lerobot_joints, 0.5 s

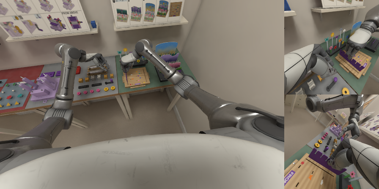R joints 47 15 -32 87 72 -76 -45, 644 61 91, 5 20 -98, -9 98 20, 0, tips 18 46 133, 18 57 135, 7 49 68, -11 46 60. L joints 30 27 -6 106 58 -90 26, 641 189 138, -25 -47 -85, -94 33 9, 3, tips 16 -36 135, 17 -64 135, 7 -47 81, -11 -44 72. Torso joints 758. Base. Camera 123 -6 620, 50 -6 -86, -11 -99 0
{"right_j1.pos": 46.8, "right_j2.pos": 15.0, "right_j3.pos": -32.2, "right_j4.pos": 86.6, "right_j5.pos": 72.5, "right_j6.pos": -76.3, "right_j7.pos": -44.6, "right_grip.pos": 0, "right_thumb_x.pos": 17.9, "right_thumb_y.pos": 46.0, "right_thumb_z.pos": 133.2, "right_index_x.pos": 18.0, "right_index_y.pos": 57.0, "right_index_z.pos": 134.8, "right_middle_x.pos": 7.2, "right_middle_y.pos": 48.8, "right_middle_z.pos": 67.9, "right_ring_x.pos": -10.8, "right_ring_y.pos": 46.2, "right_ring_z.pos": 59.8, "left_j1.pos": 29.6, "left_j2.pos": 26.8, "left_j3.pos": -6.2, "left_j4.pos": 106.2, "left_j5.pos": 58.1, "left_j6.pos": -89.7, "left_j7.pos": 26.0, "left_grip.pos": 3, "left_thumb_x.pos": 16.1, "left_thumb_y.pos": -36.2, "left_thumb_z.pos": 134.7, "left_index_x.pos": 16.9, "left_index_y.pos": -64.1, "left_index_z.pos": 135.5, "left_middle_x.pos": 7.0, "left_middle_y.pos": -47.0, "left_middle_z.pos": 80.6, "left_ring_x.pos": -10.7, "left_ring_y.pos": -43.7, "left_ring_z.pos": 71.6, "t1.pos": 758.3, "forward.pos": 0.0, "left.pos": 0.0, "turn_left.pos": 0.0}

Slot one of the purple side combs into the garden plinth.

{"right_j1.pos": 45.6, "right_j2.pos": 14.6, "right_j3.pos": -31.6, "right_j4.pos": 84.4, "right_j5.pos": 74.5, "right_j6.pos": -74.9, "right_j7.pos": -48.8, "right_grip.pos": 0, "right_thumb_x.pos": 21.9, "right_thumb_y.pos": 84.0, "right_thumb_z.pos": 111.1, "right_index_x.pos": 27.0, "right_index_y.pos": 15.9, "right_index_z.pos": 106.8, "right_middle_x.pos": 7.2, "right_middle_y.pos": 48.7, "right_middle_z.pos": 67.7, "right_ring_x.pos": -10.8, "right_ring_y.pos": 46.2, "right_ring_z.pos": 59.7, "left_j1.pos": 29.6, "left_j2.pos": 26.8, "left_j3.pos": -6.2, "left_j4.pos": 106.3, "left_j5.pos": 58.1, "left_j6.pos": -89.7, "left_j7.pos": 26.0, "left_grip.pos": 4, "left_thumb_x.pos": 15.5, "left_thumb_y.pos": -36.0, "left_thumb_z.pos": 134.7, "left_index_x.pos": 16.5, "left_index_y.pos": -64.6, "left_index_z.pos": 135.6, "left_middle_x.pos": 7.0, "left_middle_y.pos": -46.9, "left_middle_z.pos": 80.6, "left_ring_x.pos": -10.7, "left_ring_y.pos": -43.9, "left_ring_z.pos": 71.9, "t1.pos": 758.3, "forward.pos": 0.0, "left.pos": 0.0, "turn_left.pos": 0.0}
